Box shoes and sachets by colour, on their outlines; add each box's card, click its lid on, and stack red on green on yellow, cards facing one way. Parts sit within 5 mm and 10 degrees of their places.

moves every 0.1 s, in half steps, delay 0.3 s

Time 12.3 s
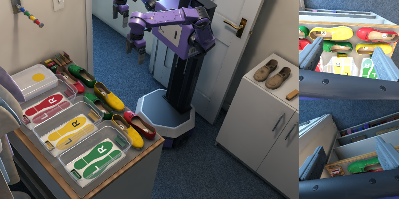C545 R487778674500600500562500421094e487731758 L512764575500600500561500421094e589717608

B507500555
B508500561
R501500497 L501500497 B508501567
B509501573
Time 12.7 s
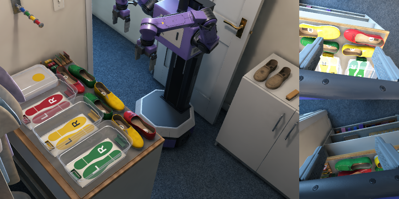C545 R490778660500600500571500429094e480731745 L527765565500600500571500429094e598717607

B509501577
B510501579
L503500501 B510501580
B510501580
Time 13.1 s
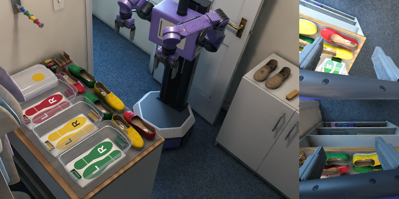C545 R497778637500600500584500446094e470731719 L554764552500600500584500445094e613717608

R500500500 B509501580
B509501578
B509501575
B509501570
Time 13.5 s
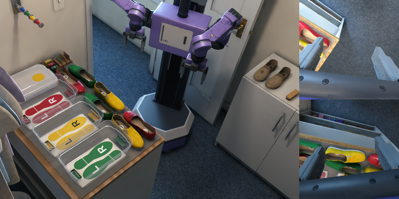C545 R512778613500600500595500467094e466731687 L588765544500600500594500467094e631717613

B508501565
B507501558
L498498501 B506501551
B505500543
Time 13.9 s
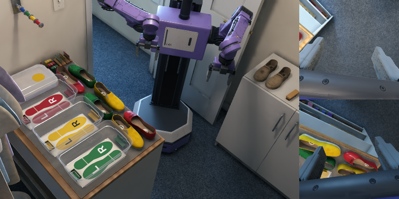C545 R531778595500600500599500489094e469731656 L619765545500600500599500489094e647717622

B504500534
R497500502 L496500500 B503500525
B502500516
L496500500 B501500507
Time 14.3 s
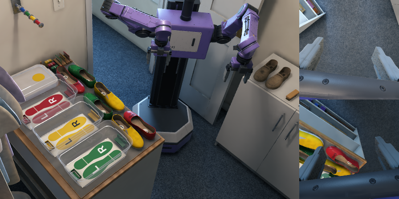C545 R545778586500600500600500504094e475731636 L640765549500600500600500504094e656717630

B506500501
B515500500
B527500499
B537500499
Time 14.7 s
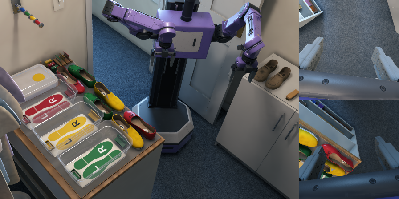C545 R548778584500600500600500508094e478731629 L645765550500600500600500508094e659717633

B547500498
B554500499
R499500498 B560500499
L499500498 B564500499
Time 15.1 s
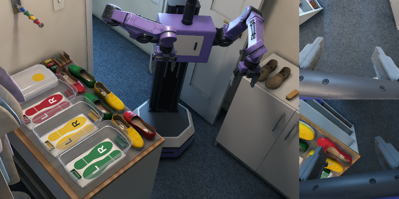C545 R550778571500600500600500508094e479731619 L646764538500600500600500508094e660717623

B567500499
B567500500
B565500500
B561500500
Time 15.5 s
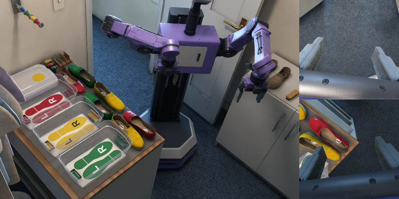C545 R551778545500600500600500508094e481731593 L648764511500600500600500508094e662717597

B556500500
B549500500
B540500500
B530500500
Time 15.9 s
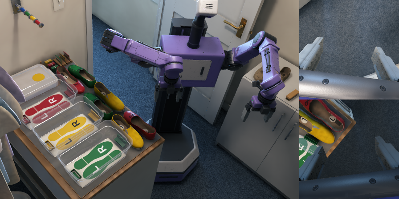C545 R553778517500600500600500508094e483731565 L650765483500600500600500508094e664717569

B519500500
B508500500
B502500493
B502500479
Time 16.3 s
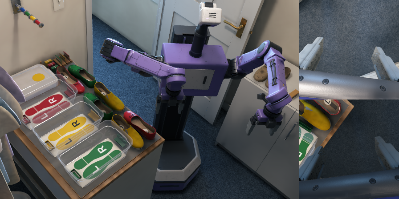C545 R555778500500600500600500508094e484731547 L651765466500600500600500508094e665717551

L498498501 B504500461
R495502496 B507500447
L494502494 B508500438
L494500499 B508500433
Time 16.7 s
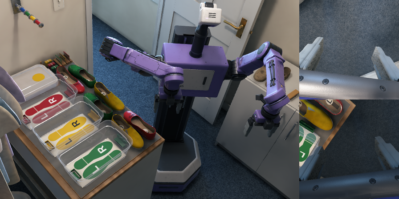C545 R551778502500600500600500504094e483731548 L646764464500600500600500503094e664717546

B508499432
R500498504 B508500437
B507500447
B505500461
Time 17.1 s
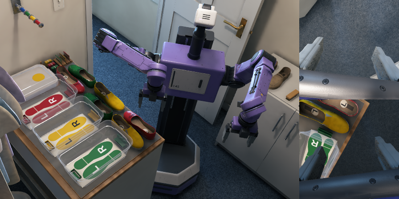C545 R532778507500600500599500485094e475731565 L618765452500600500599500484094e653717531

B503500476
L506500501
R504498500 L508498502
hold
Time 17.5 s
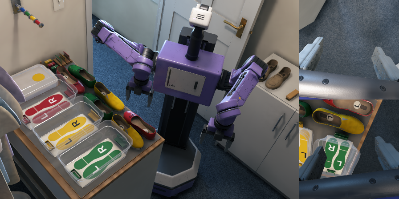C545 R519778513501600500596499471094e471731581 L596765447500600500595500470094e641717519

L502500499
hold
hold
R501500502
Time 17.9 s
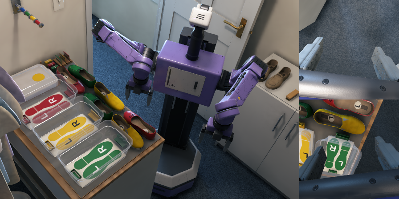C545 R519778514500600500595500470094e471731582 L596764447500600500595500470094e640717518

hold
hold
hold
hold
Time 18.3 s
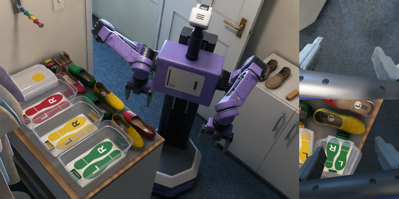C545 R519778514500600500595500470094e471731582 L596764447500600500595500470094e640717518

R477512509498508501460 L516512507500514500500
R452526518497518502460 L533526512500528500500
R423540528492530502475e453552557 L548538517500540500500
R405548537490538504500e441580564 L552542520500544500500
R393554544491542505500e436606568 L552544520500546500500
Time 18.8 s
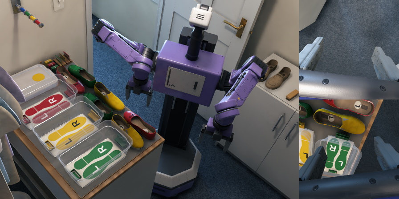C545 R518779514500600500595500469076e470731583 L597765447500600500595500468094e641717518

R389554549493544507500e442620571 L552544520500548500500
R391552555493544507500e455630572 L554544519500548500500
R391548560493544507500e471632574 L555544520500546500500
R393544566494544509500e485634575 L555544520500546500500
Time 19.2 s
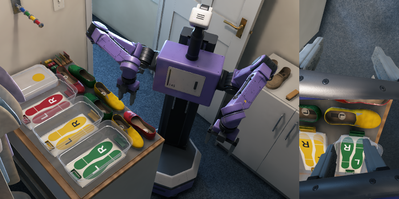C545 R503787520498600495586499450051e461744594 L606772450500600500583500445094e652716520

R393540570495544510500e498632574 L555544520502546499500
R396536575495544510500e514624573 L554544519502546499500
R397532580495544510500e529598578 L555544518500546500500
R399528588497544511500e539572586 L556546519500548500500
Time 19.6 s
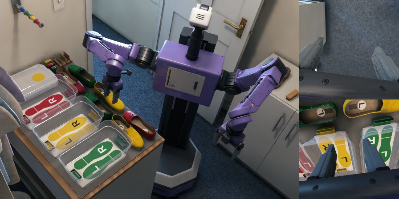C545 R483795530493599491570499428051e454768607 L615780453500600500563500423094e665719521

R400522594498544513500e547550591 L556544519499548498500
R405518598498544513500e554532591 L555544520501546497500e569552505
R406516600498544513500e558520591 L554544519502546499500e575570501
R409512605500544512500e561508584 L554544519500546500500e581588497
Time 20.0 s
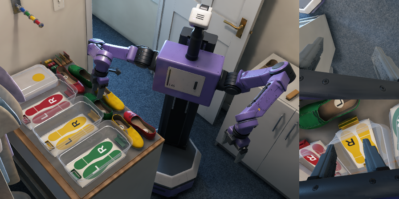C545 R465802544485598490549498413051e458788622 L625788457499600500538500408094e678725522

R413508607500544512500e563500579 L554546519500546500500e579602499
R414506609500546512500e562494570 L555546520500546500500e572608503
R414506609501544513500e560488564 L554544519500546500500e561610507
R414506609501544513500e554484554 L551540518500544500500e548602510
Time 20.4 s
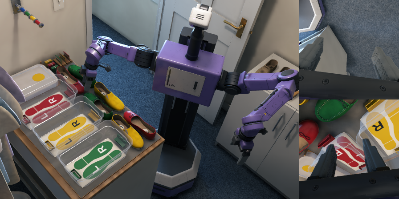C545 R449805562477597493524499403051e469793638 L635796460500600500510500400094e691737522

R415504611503544512500 L544538515499538498500e536588513
R415504611503544512500 L530524510501526497500e522558510
R415506611503544512500 L515512505e509528504
R415510611505544511500 Le503508501
